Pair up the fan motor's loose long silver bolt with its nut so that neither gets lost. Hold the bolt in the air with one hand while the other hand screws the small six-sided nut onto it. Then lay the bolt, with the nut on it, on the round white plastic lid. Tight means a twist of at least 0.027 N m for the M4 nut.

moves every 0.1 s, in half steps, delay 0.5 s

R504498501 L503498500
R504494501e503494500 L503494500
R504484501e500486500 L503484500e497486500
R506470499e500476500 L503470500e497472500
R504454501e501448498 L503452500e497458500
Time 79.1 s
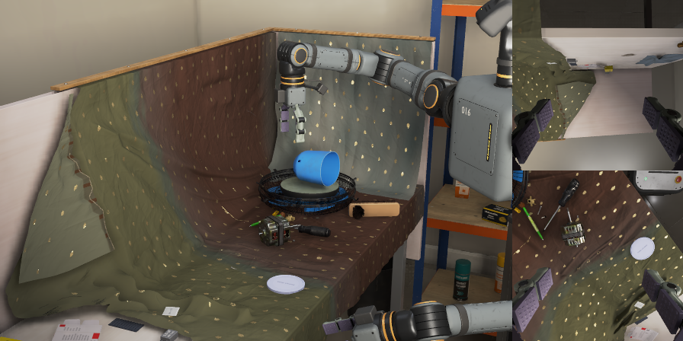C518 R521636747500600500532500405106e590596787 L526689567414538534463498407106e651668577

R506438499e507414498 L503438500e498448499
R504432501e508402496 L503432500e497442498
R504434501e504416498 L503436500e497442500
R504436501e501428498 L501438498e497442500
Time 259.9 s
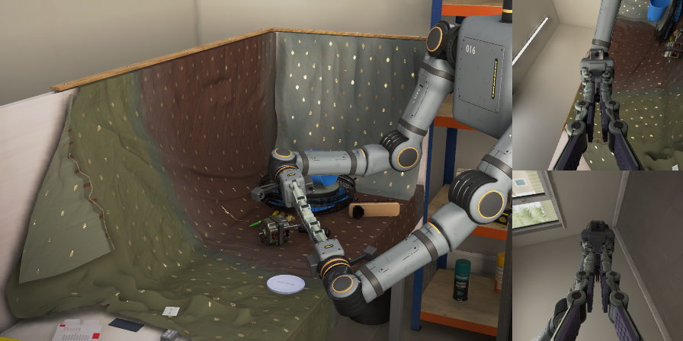C518 R526654642524525406512595528006e591637718 L529656633475476594511596527006e608626601

R503498500532532380500 L503496502468468620500
R503498500534536368500 L503496502465466633500
R503498500536536365500 L503496502464464635500
R503498500534536364500 L504498501463464637500
R503498500536536362500 L504498501463464637500
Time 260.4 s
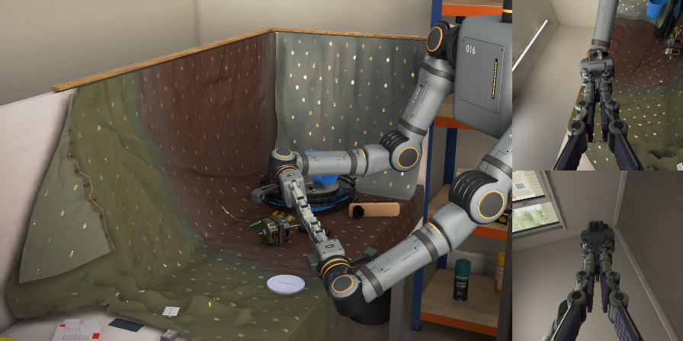C518 R526654642524525406530590531006e591637718 L529656633475476594493597523006e609626601

R503498500534536364500 L504498501463464637500
R503496500534536364500 L504496501464466638500
R503496500536536365500 L504496501464466638500
R501496498537536363500 L504496501463466637500
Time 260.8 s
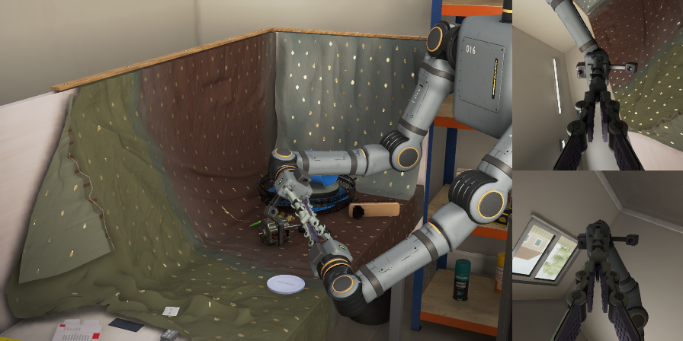C518 R526654642524525406587537532006e591637718 L528656633475476594426567497006e609626601

R501498498536536362500 L504498501463464637500
R501498498534536364500 L504498501463464637500
R503498500534538364500 L504496501464464638500
R502496501536538365500 L503496502463466637500
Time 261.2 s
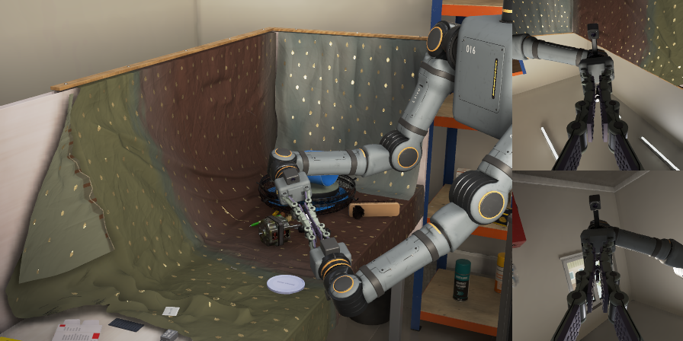C518 R526654642524525406591459512006e591637718 L528656633475475594404494473006e608626601

R502498501537538363500 L503496502463466637500
R500498500534536364500 L503496502463464637500
R501498498534536364500 L504496501464464638500
R501498498534536364500 L504496501466464636500
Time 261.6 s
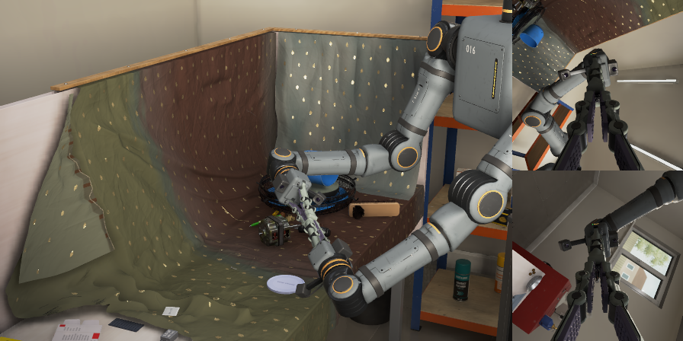C518 R526654641525525406536408485006e591637718 L528656633475475594444425465006e608626601

R503498500537536363500 L504496501464466635500
R503498500537538363500 L504496501463466637500
R503498500537538363500 L506496502463464637500
R503500500534538364500 L504496501464464638500
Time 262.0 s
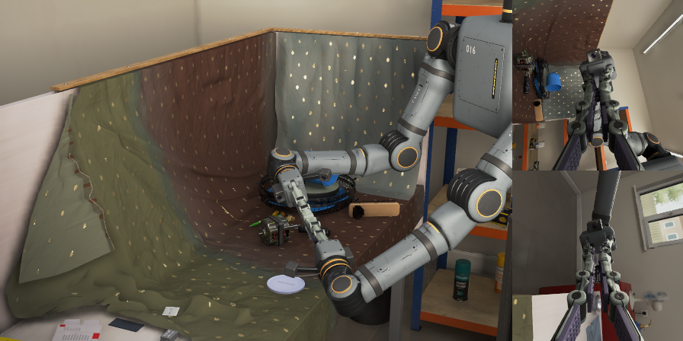C518 R526654641525525406459415466006e590637718 L528656633475476594520404480006e608626601

R503500500534536364500 L504496501464464638500
R503500500534536364500 L504496501464464638500
R503498500536536365500 L504496501463464637500
R503498500537536363500 L504496501466464636500
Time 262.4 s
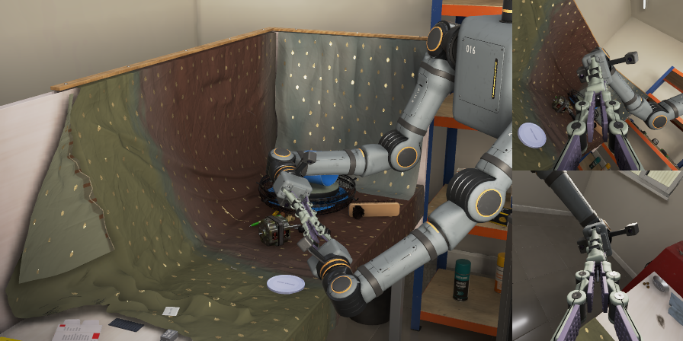C518 R526653641525525406408477469006e591637718 L528656633476476594583444507006e607625601

R503498500534534371500 L504496501466466629500
R503498500525526405500 L504496501476476594500
R502498501514514447510 L502496501486486553500
R502498501506506479507
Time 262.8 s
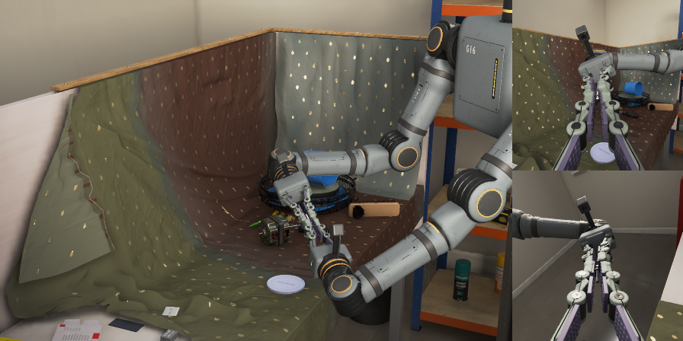C518 R526654641525524406416553492006e591637718 L528656633476476594593521529006e608626601

hold
R503498500
hold
hold
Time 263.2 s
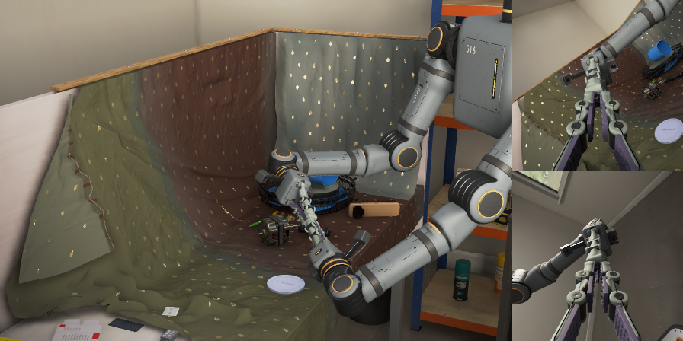C518 R526654641524524406460591513006e591637718 L529656633476476594560572534006e608626601

hold
hold
R503498500489488542500 L504496501511512458500
R503498500477478587500 L504496501523522413500
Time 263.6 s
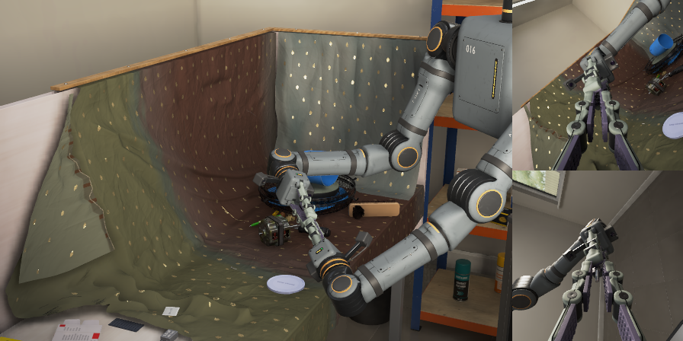C518 R526654641524525406463592514013e591637718 L528656633476476594558574534006e608626601

R503498500468468620500 L504496501532532380500
R503498500465464633500 L504496501535534367500
R502498501466464636500 L504496501536536365500
R502498501464464638500 L503496502536536365500
R502498501464464638500 L503496502536536365500
R503498500464464638500 L504496501536536365500
